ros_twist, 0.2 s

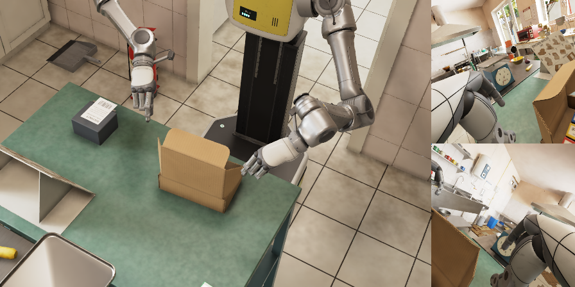R 703 -127 1094, 41 31 -86, 81 31 50, 31, tips 13 18 134, 16 83 136, 7 47 80, -11 43 71. L 749 242 1088, 8 -38 -92, -86 44 -26, 30, tips 13 -18 134, 17 -82 135, 7 -47 80, -11 -43 72. Base. Camera 1736 526 2362, -61 -25 -75, -43 90 5

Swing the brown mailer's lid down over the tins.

right_twist: {linear: {x: 0.040, y: -0.037, z: 0.004}, angular: {x: 0.03, y: 0.61, z: 0.37}}
right_gripper: {position: 0.031}
right_thumb: {thumb_x: 0.000, thumb_y: 0.000, thumb_z: 0.000}
right_index: {index_x: 0.000, index_y: 0.000, index_z: 0.000}
right_middle: {middle_x: 0.000, middle_y: 0.000, middle_z: 0.000}
right_ring: {ring_x: 0.000, ring_y: 0.000, ring_z: 0.000}
left_twist: {linear: {x: 0.000, y: -0.056, z: 0.000}, angular: {x: 0.00, y: 0.00, z: 0.00}}
left_gripper: {position: 0.030}
left_thumb: {thumb_x: 0.000, thumb_y: 0.000, thumb_z: 0.000}
left_index: {index_x: 0.000, index_y: 0.000, index_z: 0.000}
left_middle: {middle_x: 0.000, middle_y: 0.000, middle_z: 0.000}
left_ring: {ring_x: 0.000, ring_y: 0.000, ring_z: 0.000}
cmd_vel: {linear: {x: 0.000, y: 0.000}, angular: {z: 0.00}}
